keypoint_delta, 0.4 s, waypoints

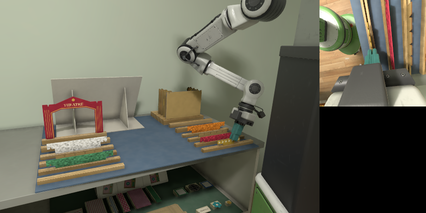R 334 379 919, -30 94 -13, -40 -1 92, 2. Base. Camera 427, 1 26 97, 100 -3 0

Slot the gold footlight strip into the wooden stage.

R500483501498500503501500495
